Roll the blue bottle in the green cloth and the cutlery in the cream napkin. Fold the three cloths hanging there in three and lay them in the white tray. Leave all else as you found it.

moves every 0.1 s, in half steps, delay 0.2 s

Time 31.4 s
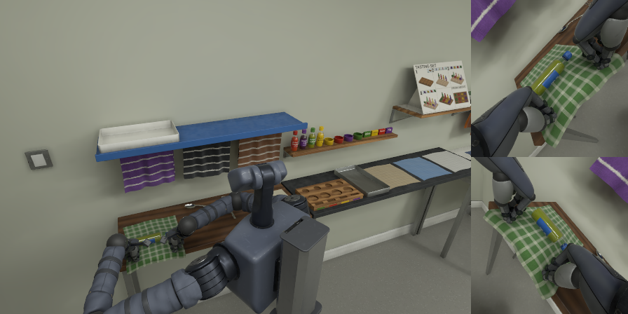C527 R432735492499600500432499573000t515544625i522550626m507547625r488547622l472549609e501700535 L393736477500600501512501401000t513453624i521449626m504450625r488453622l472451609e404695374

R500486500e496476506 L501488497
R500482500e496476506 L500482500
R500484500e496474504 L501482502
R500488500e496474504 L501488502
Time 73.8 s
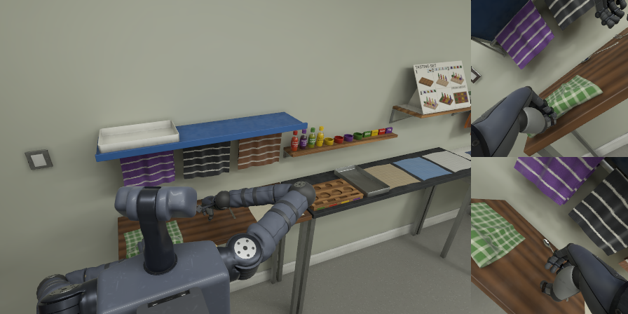C527 R467709517489598518449479583024t515527624i521566625m504566625r487567622l473569609e560645466 L413725478483588544532547418000t514458625i521449626m504450625r488449621l472447609e353699410

Lt542474484i506437494m498449506r496469506l495490502
Lt545461470i506420477m499422494r495439498l485465498
Lt525456460i503439472m501422477r496422479l487443485
Lt505463463i500469478m502450475r499441475l491446477
Lt496478478r500466477l500466479
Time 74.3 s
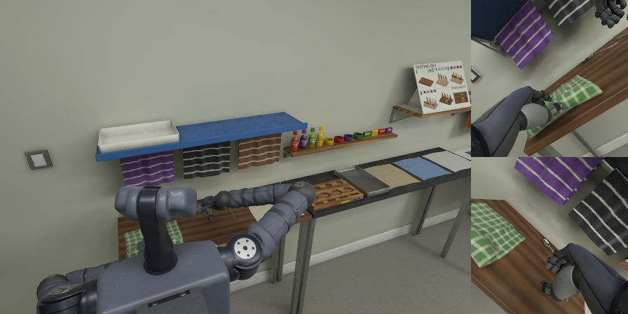C527 R467709517489598518449479583024t515527624i521566625m504566625r487567622l473569609e560645466 L413725478483588543532547418025t555435611i527391623m502401632r484418627l466434611e353699410

Lt492488489i500495494m501493493l502488490
Lt493495498i500496495m501494493r500495494l502494494
L500506500
L498514501
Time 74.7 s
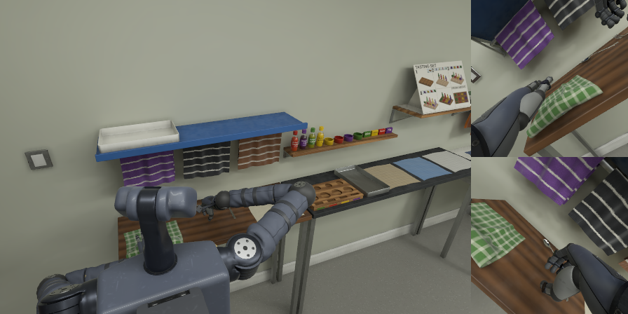C527 R467709517489598518449479583024t515527624i521566625m504566625r487567622l473569609e560645466 L413725478483588544532547418028t561399575i527359600m504352608r482357600l459381589e353699410

L499524503
L500532504t501500500
L500536504
L499538503e499508494
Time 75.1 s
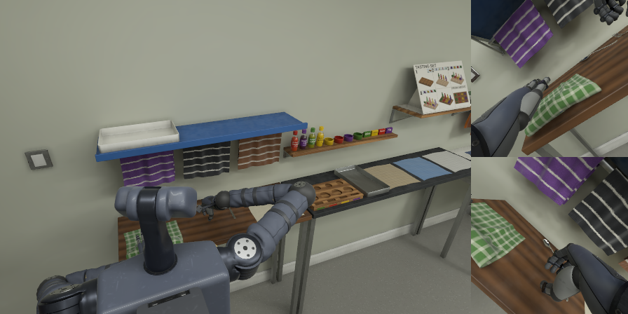C527 R467709517489598518449479583024t515527624i521566625m504566625r487567622l473569609e560645466 L413728479482588543532547418030t556396575i527356596m505347602r482355597l460377585e353701409

L499532503502502499500
L499522503t498499500
L501514502
hold
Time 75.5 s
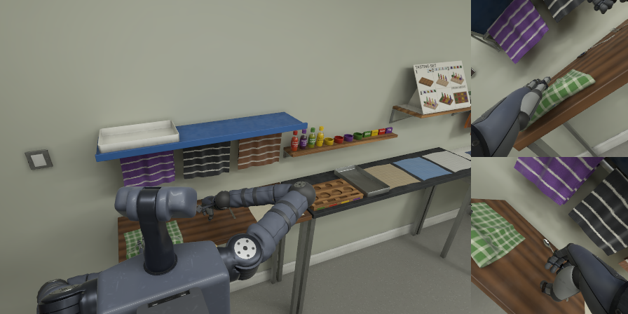C527 R467709517489598518449479583024t515527624i521566625m504566625r487567622l473569609e560645466 L413736479483588544532547418030t557397575i527356596m505347602r482355597l460377585e353703408

Lt501500500
hold
hold
Lt499500500
L500502500t498499500
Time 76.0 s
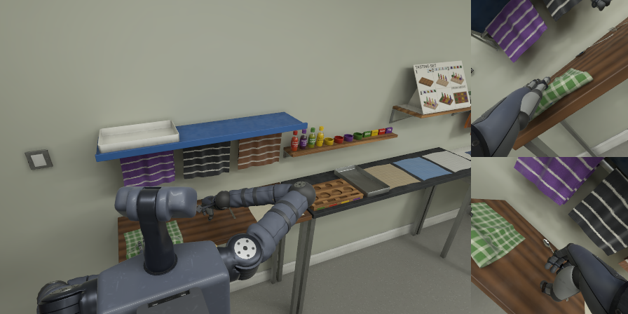C527 R467709517489598518449479583024t515527624i521566625m504566625r487567622l473569609e560645466 L413737480483588544532547418030t557397574i527356596m505347602r482355597l460377585e354704407

L500504500
L500504500t500499500
L500504500t500500499
L500504500t501500500
L499504498
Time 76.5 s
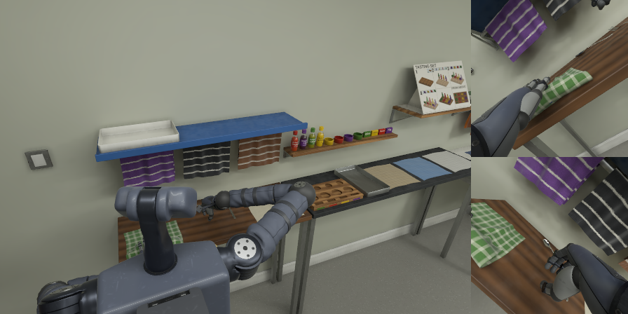C527 R467709517489598518449479583024t515527624i521566625m504566625r487567622l473569609e560645466 L413738480483588544532547418030t556396574i527356596m505347602r482355597l460377585e354704407

L499504498
L499504503
L497504508
L495504512t498499500
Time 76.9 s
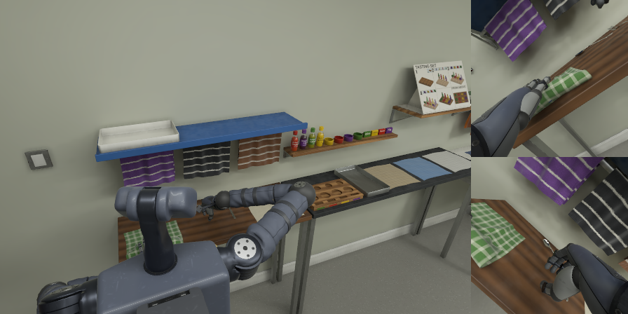C527 R467709517489598518449479583024t515527624i521566625m504566625r487567622l473569609e560645466 L413739480483588544532547418030t557397574i527356596m505347602r482355597l460377585e354704407

L492504515
L493502517
L494502519t501500500
L492502520
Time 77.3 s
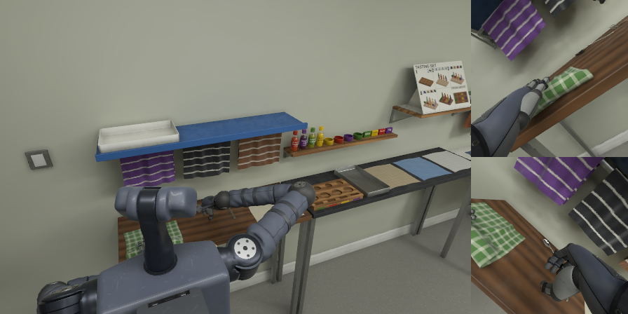C527 R467709517489598518449479583024t515527624i521566625m504566625r487567622l473569609e560645466 L412740483483588544532547418029t556396574i527356596m505347602r482355597l460377585e354704407

L493504517
L493504517t499500500
L493504517
L494504519
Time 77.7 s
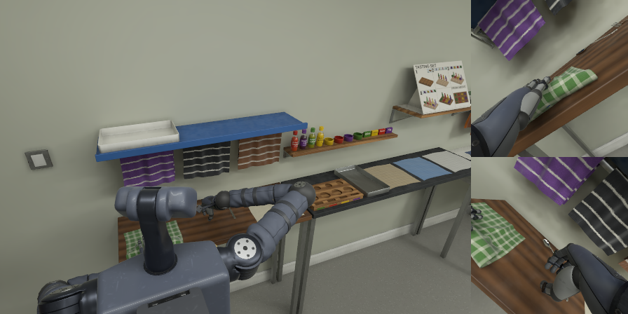C527 R467709517489598518449479583024t515527624i521566625m504566625r487567622l473569609e560645466 L410741487483588544532547418030t557396574i527356596m505347602r482355597l460377585e354703408

L494504519
L494504519t499499500
L491504518t501500500
L493502517
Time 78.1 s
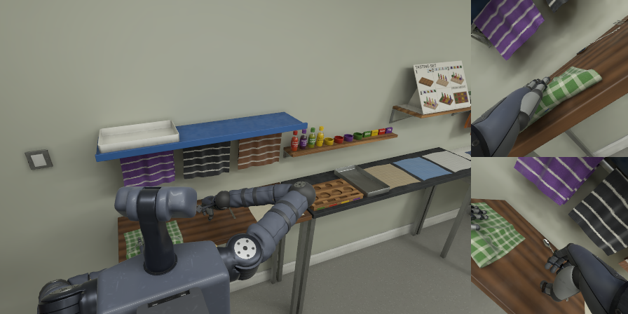C527 R467709517489598518449479583024t515527624i521566625m504566625r487567622l473569609e560645466 L409742491483588544532547418030t556396574i527356596m505347602r482355597l460377585e354703409

L493502517t499500500
L493504517t501501500
L492506520t500500501
L493504517
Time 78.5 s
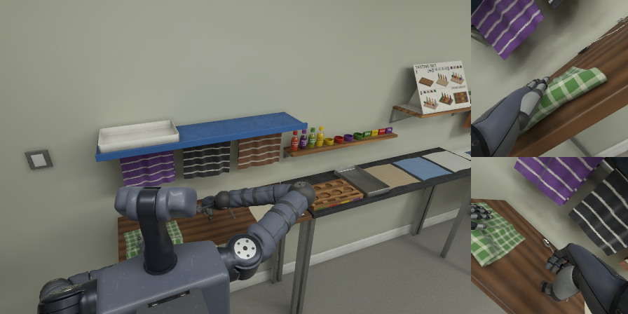C527 R467709517489598518449479583024t515527624i521566625m504566625r487567622l473569609e560645466 L407742495483588544532547418029t555396574i527356596m505347602r482355597l460377585e355703409

L493504512t499500501
L495504509t500501502
hold
hold
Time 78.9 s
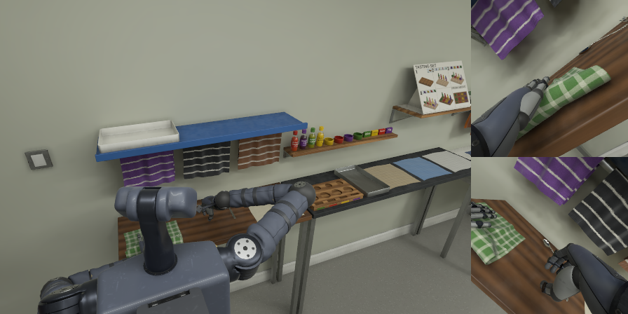C527 R467709517489598518449479583024t515527624i521566625m504566625r487567622l473569609e560645466 L406742498484588544532547418029t555395574i527356596m505347602r482355597l460377585e355702410

hold
L499506498
L499508498
hold
L497510499
L496510502
L496510504
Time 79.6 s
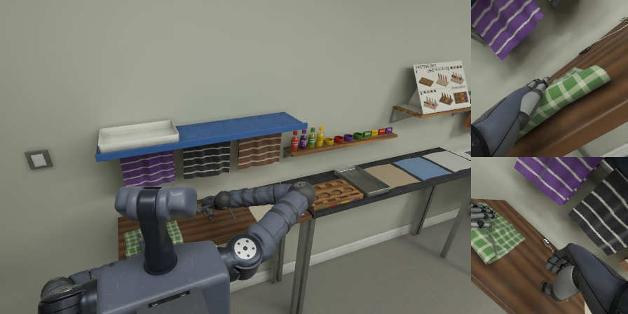C527 R467708517489598518449479583024t515527624i521566625m504566625r487567622l473569609e560645466 L406742498484588545532548418030t555396574i527356596m505347602r482355597l460377585e355702410

L495510507
L493512512
L492512515t501501501
L491512513
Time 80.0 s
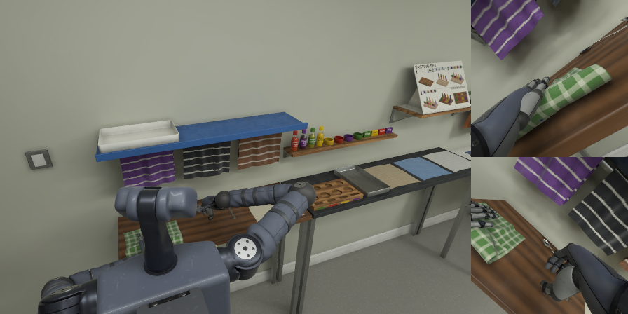C527 R467708517489598518449479583024t515527624i521566625m504566625r487567622l473569609e560645466 L406742499484588545532548418029t555396574i527356596m505347602r482355597l460377585e355702410

L492512515
L494512514
L492512515
L492512515t501501501
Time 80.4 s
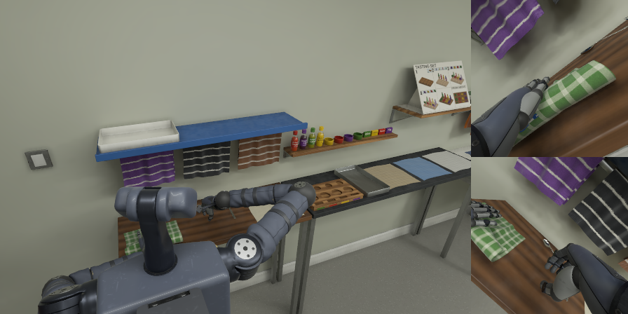C527 R467708517489598518449479583024t515527624i521566625m504566625r487567622l473569609e560645466 L404742503484588545532548418029t555396574i527356596m505347602r482355597l460377585e356702411

L493512517
L493512517
L492512515
L492512515t501501500
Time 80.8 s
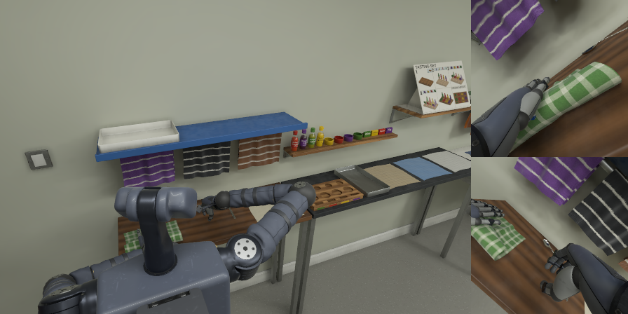C527 R467708517489598518449479583024t515527624i521566625m504566625r487567622l473569609e560645466 L403742506484588545532547418030t555396575i527356596m505347602r482355597l460377585e356701412

L492512515
L494512514
L495512516t500500499
L495512516t501500499
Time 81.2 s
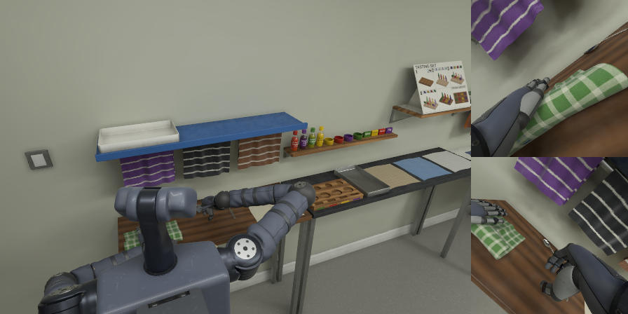C527 R467708517489598518449479583024t515527624i521566625m504566625r487567622l473569609e560645466 L401742510484588544532547418030t555396575i527356596m505347602r482355597l460377585e357700414

L494510514
L494510514t503501500
L493512517t501500500
L492512515
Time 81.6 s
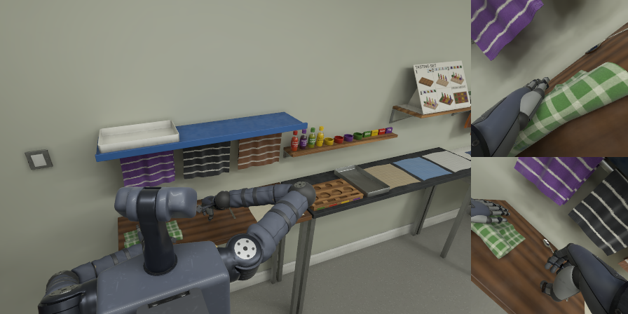C527 R467708517489598518449479583024t515527624i521566625m504566625r487567622l473569609e560645466 L400742513484588544532547418030t554396574i527356596m505347602r482355597l460377585e358700415

L494510514t499500501
L492510515t501500501
L494512514
L495510512t502501500
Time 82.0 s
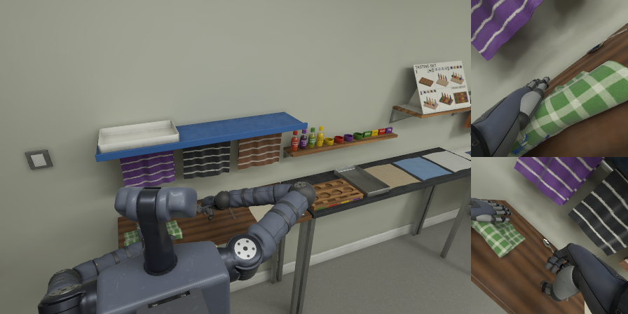C527 R467708517489598518449479583024t515527624i521566625m504566625r487567622l473569609e560645466 L398742517484588544532547418030t555396574i527356596m505347602r482355597l460377585e359699416

L495510507t502501500
Lt501500500
hold
Lt499500500
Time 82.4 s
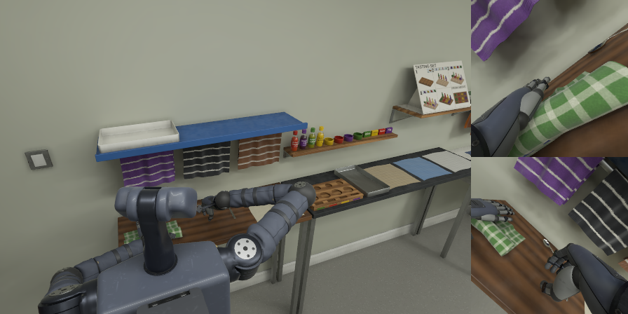C527 R467708517489598518449479583024t515527624i521566625m504566625r487567622l473569609e560645466 L397742519484589544532547418030t557397574i527356596m505347602r482355597l460377585e360699417

L499510498501498502500t501500500
Lt499500500
hold
L501504497
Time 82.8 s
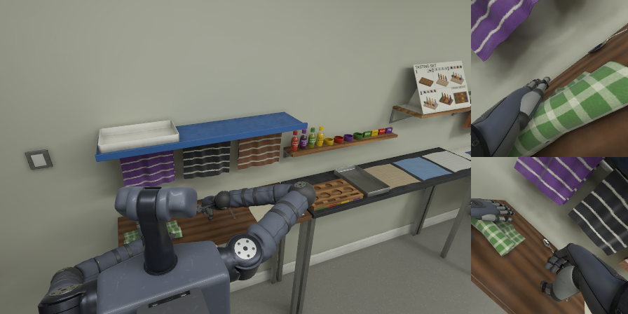C527 R467708517489598518449479583024t515527624i521566625m504566625r487567622l473569609e560645466 L397742519484589544533547418030t556396574i527356596m505347602r482355597l460377585e360699417

L503492492t499500500
L507480483502500504500
L515478463502500504500t500499500
L523484446t501500500e486504485
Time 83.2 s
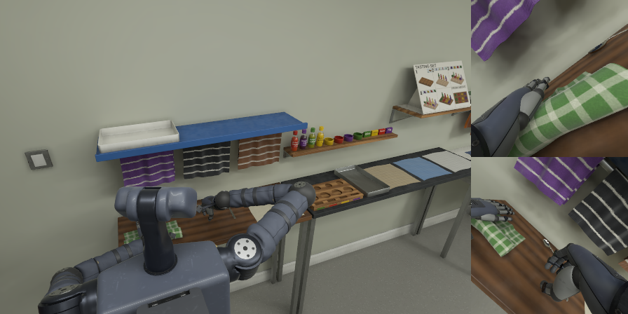C527 R467709517489598518449479583024t515527624i521566625m504566625r487567622l473569609e560645466 L398742519484589543533546418030t555396574i527356596m505347602r482355597l460377585e360699417

L524492439e488506484
L524498439e489510483
L526504440e494514483
L526504440
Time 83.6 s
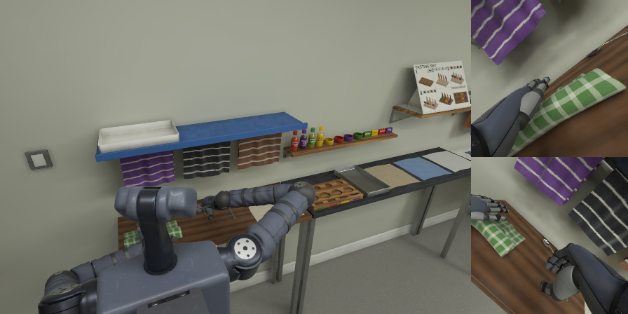C527 R467708517489598518449479583024t515527624i521566625m504566625r487567622l473569609e560645466 L402738508483588544532548418030t556396574i527356596m505347602r482355597l460377585e357700414

L526506440
L522512449
L512518470
L505520487
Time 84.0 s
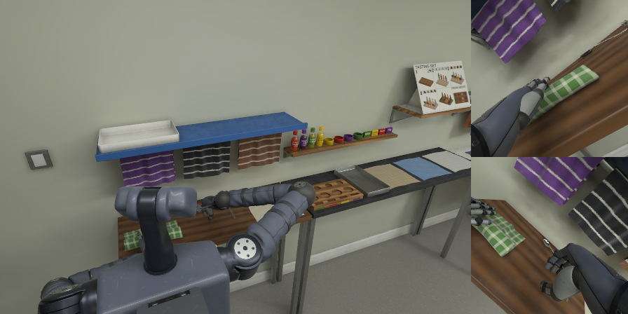C527 R467709517489598518449479583024t515527624i521566625m504566625r487567622l473569609e560645466 L408739495483588544532548418030t556396574i527356596m505347602r482355597l460377585e355703409

hold
hold
hold
L502502499
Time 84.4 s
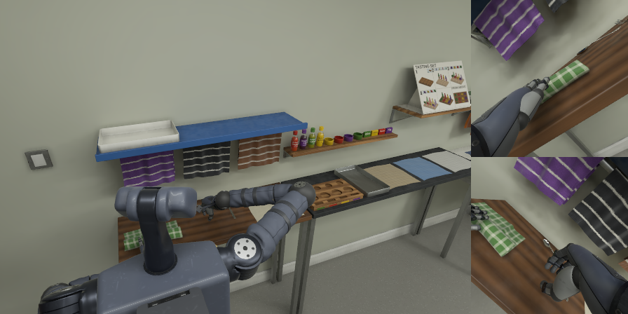C527 R467709517489598518449479583024t515527624i521566625m504566625r487567622l473569609e560645466 L409742491482588544532548418030t556396574i527356596m505347602r482355597l460377585e356706407

L500506500
L500508500
L500510500
L500510500i500501501
Li500502502
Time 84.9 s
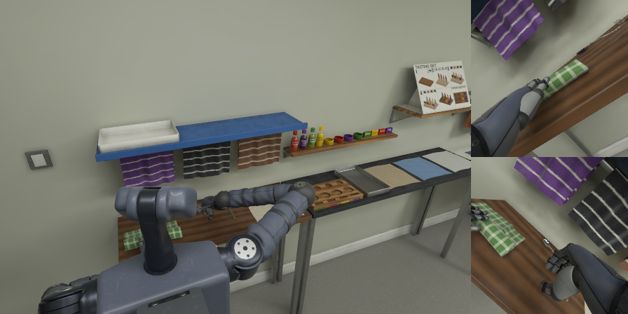C527 R467709517489598518449479583024t515527624i521566625m504566625r487567622l473569609e560645466 L409743491482588544532548418030t556396574i527356596m505347602r482355596l460377585e356706407

Li500502503r500502503
L499508498i500503504
L498508501m499501502r500503504
L496508506i500504505
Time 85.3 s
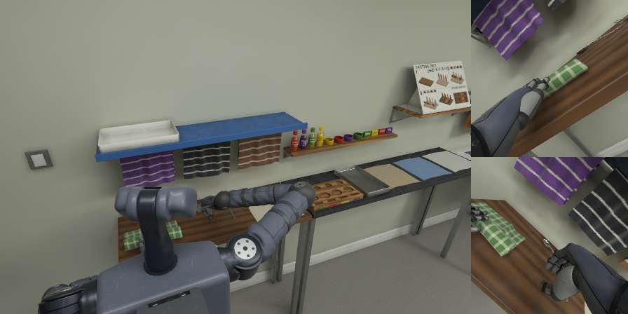C527 R467709517489598518449479583024t515527624i521566625m504566625r487567622l473569609e560645466 L409743491482587545532549419031t556396574i527355594m505346601r482354595l460377585e356707407

L495508512
L493510517
L490510521m500502502r500504504
L491510522i500505506
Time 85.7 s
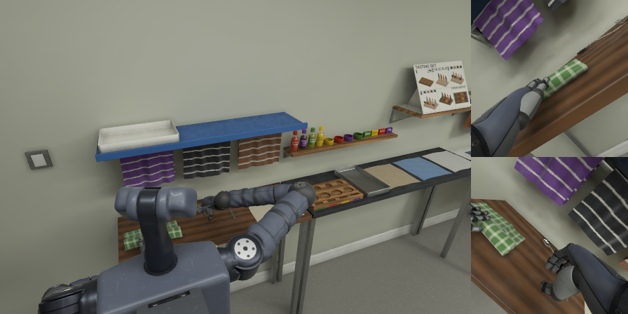C527 R467708517489598518449479583024t515527624i521566625m504566625r487567622l473569609e560645466 L409743492482587546532549419031t556396574i527355595m504346601r482354596l460377585e356707407

L491510522i500506507m500502501r501504504
L491510522m500502501r501504504
L492508520i500506506m500501500l501500500
L492510520i501505505m500499499
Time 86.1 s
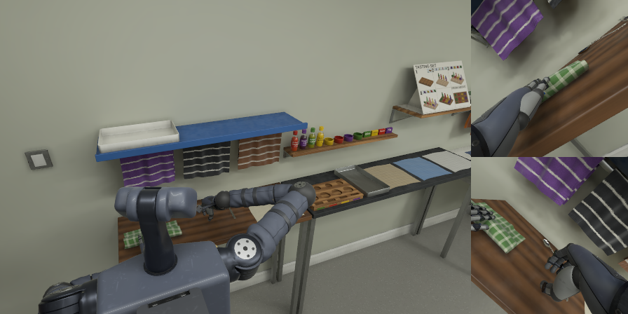C527 R467708517489598518449479583024t515527624i521566625m504566625r487567622l473569609e560645466 L407744497482587546532549419030t556396574i527355595m504347603r482355597l460376584e357706408

L493510521i500505505r500501502l501502502
L491510522
L491510522l500504504
L493510521r500501501
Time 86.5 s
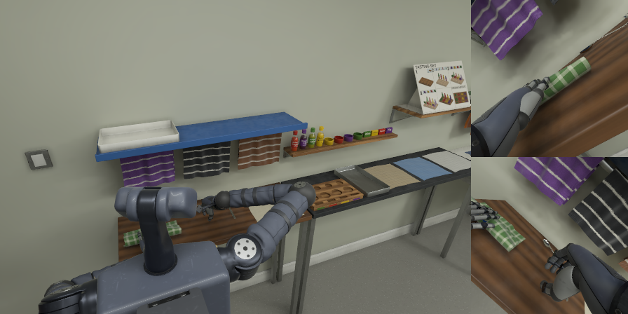C527 R467708517489598518449479583024t515527624i521566625m504566625r487567622l473569609e560645466 L405744502482587546532549419029t556396574i526357598m504347602r483357599l460375582e358705410

L493508521i501503503l500504505
L493510521r500499500
L491510522i501500501r500498498l501503504
L490510521i501499500l501503504
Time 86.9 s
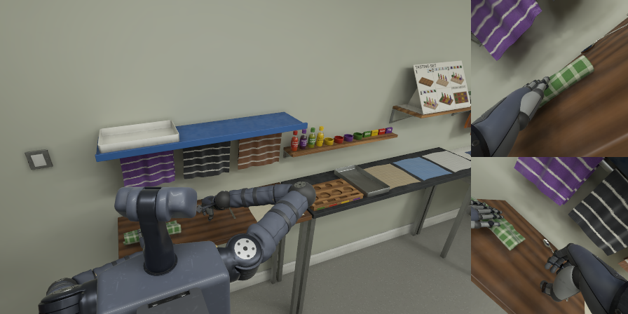C527 R467708517489598518449479583024t515527624i521566625m504566625r487567622l473569609e560645466 L403744506482587545532549419028t556396573i526359600m504347602r483357600l460376584e359704411

L490510521t500501502i500499499
L491512522t499501503i500500499
L489512523t500502504i500499498r500500499l501502502
L489512523i500498498
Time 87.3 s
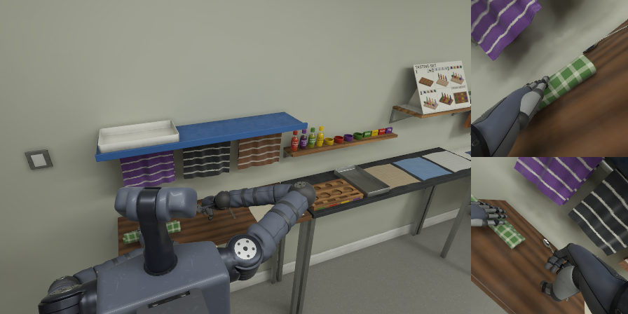C527 R467708517489598518449479583024t515527624i521566625m504566625r487567622l473569609e560645466 L401744511482587546532549419027t555395572i527359600m504347602r483355598l460378586e359704413

L491512522t501503504i500498498
L490512521l500499499
L488514521l499498498
L489514523t503504505l499498497
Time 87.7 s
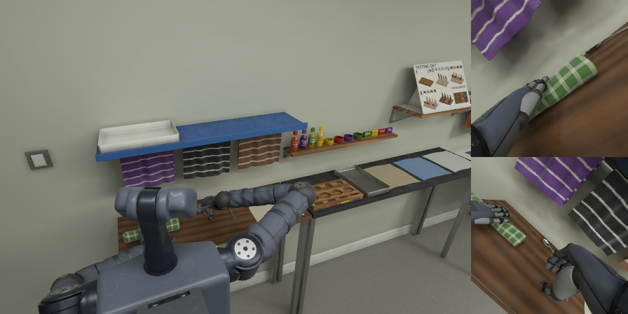C527 R467708517489598518449479583024t515527624i521566625m504566625r487567622l473569609e560645466 L400743516483587546532549419027t554394572i527357597m504347602r482356597l461380588e361703414

L491512522t502504506
L489514523t503505506l500499499
L489514523t502504506
L488516521t503504506
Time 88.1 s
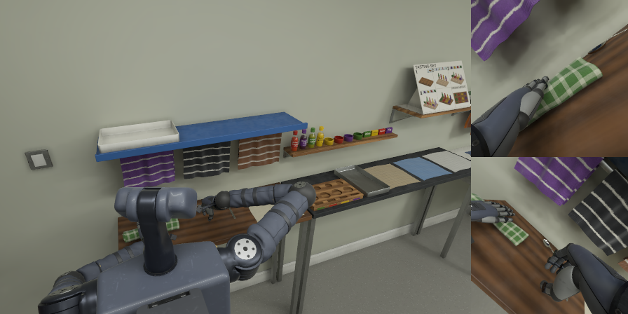C527 R467708517489598518449479583024t515527624i521566625m504566625r487567622l473569609e560645466 L398743520483587546532549419028t555395573i527357597m504347602r482355597l460378586e362702416

L486516522
L486518522495498503500
L489518523t503504504
L491516522t504504504
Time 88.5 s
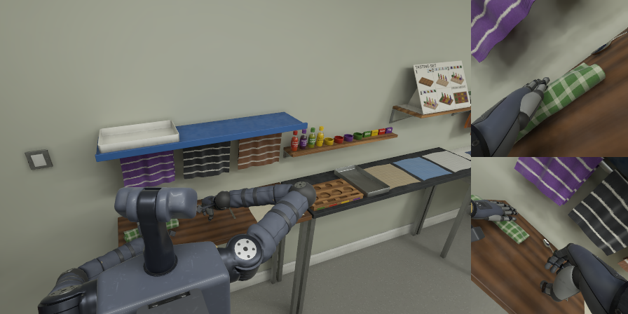C527 R467708517489598518449479583024t515527624i521566625m504566625r487567622l473569609e560645466 L396742525483587546532549419029t554396575i527357597m504347602r482355597l460377585e364701418

L491516522t505504503
L491514522
L491514522
L491512522t504503502
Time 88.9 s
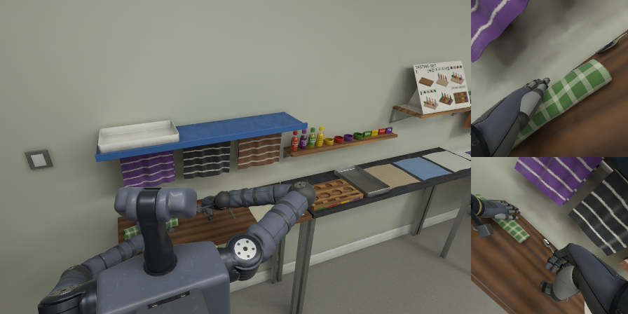C527 R467708517489598518449479583024t515527624i521566625m504566625r487567622l473569609e560645466 L394742530483587546533548419030t555397576i527357597m504347602r482355597l460377585e366700421

L493512521t503502501
L495512518
L497512513t502501500
hold
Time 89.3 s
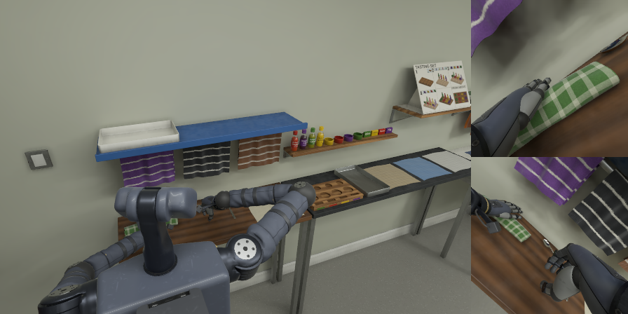C527 R467708517489598518449479583024t515527624i521566625m504566625r487567622l473569609e560645466 L392742534483588545533548419031t556398576i527357597m504347602r482355597l460377585e368698423

L499512503t501500500
Lt501500499
hold
Lt500500499
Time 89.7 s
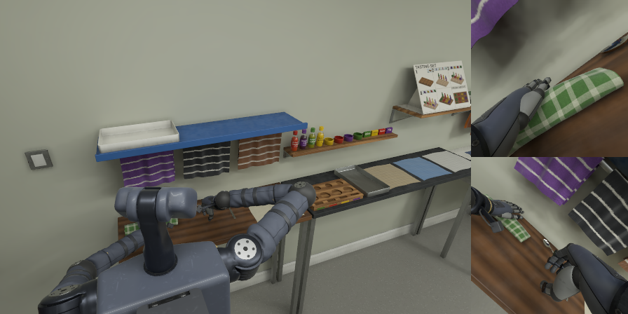C527 R467708517489598518449479583024t515527624i521566625m504566625r487567622l473569609e560645466 L391742536483588545533548418031t557398576i527357597m504347602r482355597l460377585e369698424

Lt500501500
Lt499500500
Lt498499501
Lt495498501
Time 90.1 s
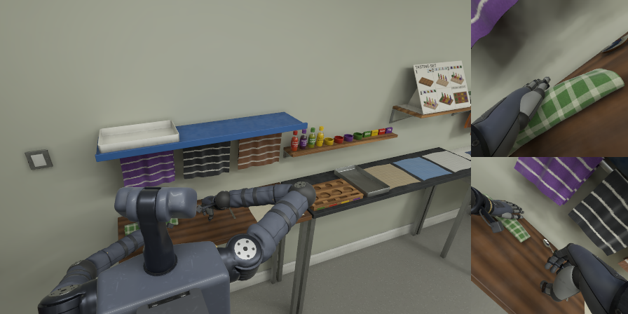C527 R467708517489598518449479583024t515527624i521566625m504566625r487567622l473569609e560645466 L391742536483588545533548418030t556397574i527357597m504347602r482355597l460377585e369698424

Lt496499501
hold
hold
hold
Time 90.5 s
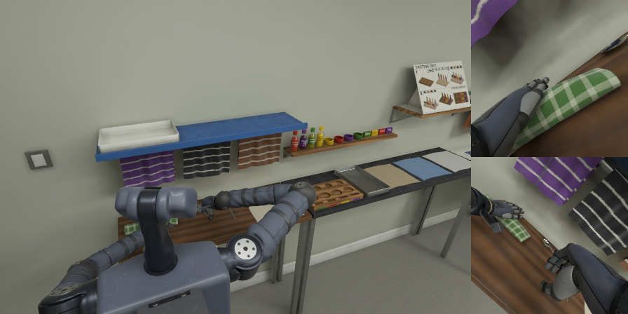C527 R467708517489598518449479583024t515527624i521566625m504566625r487567622l473569609e560645466 L392742536483588545532548418029t553395574i527357597m504347602r482355597l460377585e370698424

L495512503
L494510505
L493510508
L493510512
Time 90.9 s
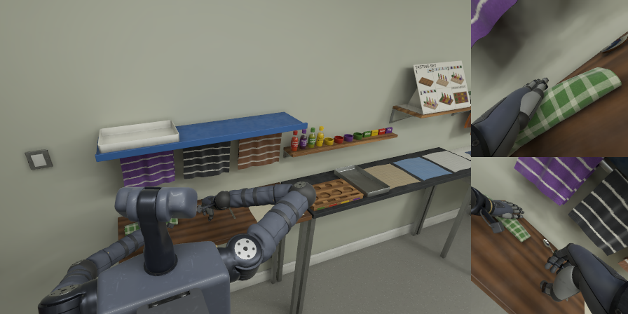C527 R467708517489598518449479583024t515527624i521566625m504566625r487567622l473569609e560645466 L392742536483588544532548418029t552395575i527357597m504347602r482355597l460377585e370698424

L491512513
L493512512
L494512510t500500499
L494512510
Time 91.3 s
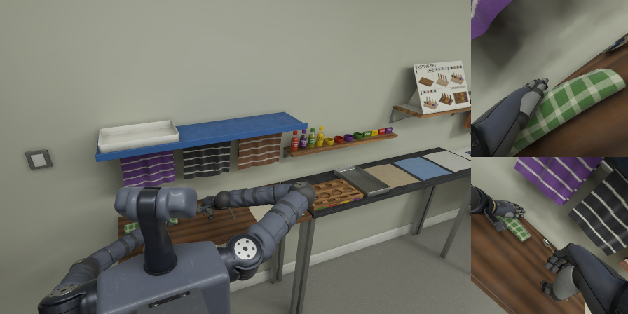C527 R467708517489598518449479583024t515527624i521566625m504566625r487567622l473569609e560645466 L390742539483588544532548418029t551395575i527357597m504347602r482355597l460377585e371697425

hold
hold
hold
L499494498
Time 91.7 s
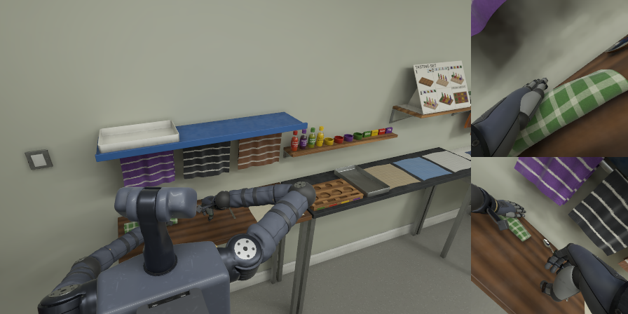C527 R467708517489598518449479583024t515527624i521566625m504566625r487567622l473569609e560645466 L390742540483588544533547418028t550395574i527357597m504347602r482355597l460377585e372696426

L504476494497500504500
L512460479t502500501
L517454458t504500501
L520460441e456500475
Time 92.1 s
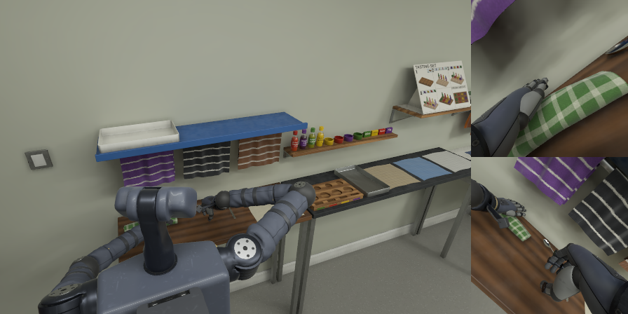C527 R467709517489598518449479583024t515527624i521566625m504566625r487567622l473569609e560645466 L390739539482588543532547418029t551395574i527357597m504347602r482355597l460377585e371696426

L522468436t502501500e461500475
L522470436496500500500t502501500e466500477
L520470437492500497500t501500500e470498479
L519470435489500496500e473496482
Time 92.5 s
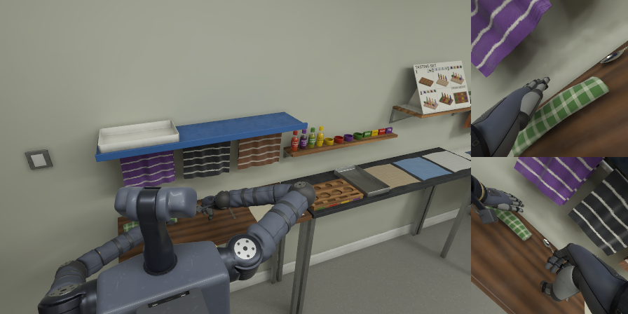C527 R467708517489598518449479583024t515527624i521566625m504566625r487567622l473569609e560645466 L394731528482588544532547418029t555396574i527357597m504347602r482355597l460377585e363696421

L518472433488500495500e474494484
L516474432488500495500t498499500
L513474436489500496500t497499500
R500500500 L511480450490500498500t497499500
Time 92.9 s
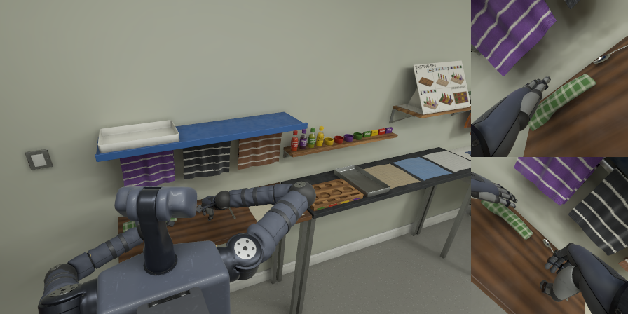C527 R467709517489598518449479583024t515527624i521566625m504566625r487567622l473569609e560645466 L399724512484592537533540415030t557396574i527357597m504347602r482355597l460377585e356695417

L508490467492500497500t499500500
L503496483t502501500
hold
hold
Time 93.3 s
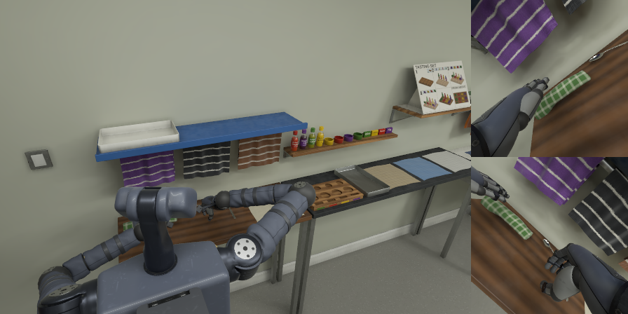C527 R467709517489598518449479583024t515527624i521566625m504566625r487567622l473569609e560645466 L401720502486594532534535413029t554395574i527357597m504347602r482355597l460377585e353695414

hold
R495504516500504500500
R490506534497510499500
R483510551496514497500
R480514563495518498500
